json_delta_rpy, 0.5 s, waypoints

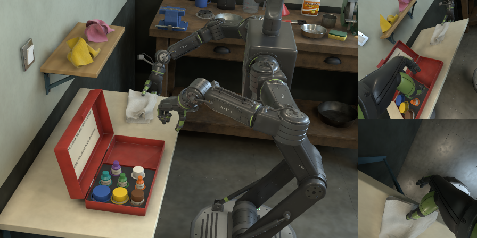R 527 -229 803, 25 88 -41, 5 -43 -90, 90, tips 15 -6 124, 24 98 126, 6 98 126, -10 40 66, -21 39 60. L 340 336 1054, 8 -6 -100, -78 62 -10, 40, tips 15 -19 124, 24 -74 125, 6 -75 125, -10 -40 66, -22 -39 60. Base. Camera 212 1746 1965, 6 -84 -53, -99 -10 5

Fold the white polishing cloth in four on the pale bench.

{"right": {"position": {"x": 0.6, "y": -11.3, "z": -0.8}, "rotation": {"roll": -0.1, "pitch": 0.1, "yaw": 0.0}, "grip": 0.77, "thumb": {"thumb_x": 0.2, "thumb_y": 7.3, "thumb_z": 1.0}, "index": {"index_x": -0.1, "index_y": -0.1, "index_z": 0.0}, "middle": {"middle_x": 0.0, "middle_y": 0.2, "middle_z": 0.0}, "ring": {"ring_x": -0.1, "ring_y": -0.3, "ring_z": -0.4}, "little": {"little_x": 0.3, "little_y": -0.1, "little_z": 0.0}}, "left": {"position": {"x": 0.0, "y": -0.1, "z": 0.0}, "thumb": {"thumb_x": 0.2, "thumb_y": 0.1, "thumb_z": 0.0}, "index": {"index_x": -0.3, "index_y": 0.6, "index_z": 0.0}, "middle": {"middle_x": -0.3, "middle_y": 0.7, "middle_z": 0.0}, "ring": {"ring_x": 0.0, "ring_y": 0.0, "ring_z": 0.1}, "little": {"little_x": 0.2, "little_y": 0.0, "little_z": 0.1}}, "base": {"forward": 0.1, "left": 0.2, "turn_left": 0.0}}
